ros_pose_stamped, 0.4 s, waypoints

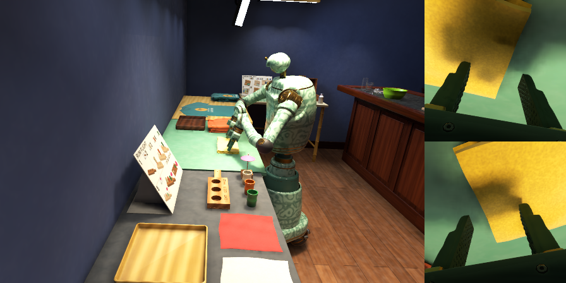R 400 -126 41, 37 1 -93, 5 100 3, 55. L 403 125 43, 37 -4 -93, 3 100 -3, 57. Base. Camera 533 1859 691, -1 -94 -33, -100 0 4
right_pose: {position: {x: 0.4004, y: -0.1259, z: 0.0409}, orientation: {x: 0.030, y: 0.981, z: 0.012, w: 0.190}}
right_gripper: {position: 0.0546}
left_pose: {position: {x: 0.4030, y: 0.1246, z: 0.0428}, orientation: {x: 0.010, y: 0.982, z: -0.020, w: 0.188}}
left_gripper: {position: 0.0572}
base: {forward: 0.0000, left: 0.0000, turn_left: 0.000}

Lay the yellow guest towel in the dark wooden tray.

right_pose: {position: {x: 0.4011, y: -0.1258, z: 0.0160}, orientation: {x: 0.033, y: 0.980, z: 0.028, w: 0.193}}
left_pose: {position: {x: 0.4031, y: 0.1245, z: 0.0196}, orientation: {x: 0.010, y: 0.982, z: -0.035, w: 0.187}}
base: {forward: 0.0002, left: -0.0002, turn_left: 0.000}
